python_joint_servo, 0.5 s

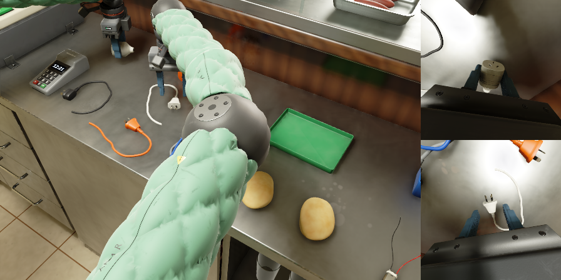R joints 97 -3 -109 51 -70 85 20, 939 180 53, -9 -5 -99, -51 86 1, 52. L joints 103 35 -123 55 -67 75 130, 1021 453 44, 0 0 -100, 90 44 0, 41. Torso joints 642. Camera 321 -343 698, 58 38 -72, 55 -84 0
right.servo_j([1.700, -0.057, -1.902, 0.885, -1.219, 1.478, 0.358])
right.gripper.move(0.052)
left.servo_j([1.793, 0.614, -2.146, 0.955, -1.167, 1.317, 2.262])
left.gripper.move(0.041)
torso.move(0.642)

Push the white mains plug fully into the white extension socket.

right.servo_j([1.699, -0.057, -1.902, 0.883, -1.220, 1.478, 0.356])
left.servo_j([1.802, 0.693, -2.141, 0.914, -1.187, 1.350, 1.835])
left.gripper.move(0.031)
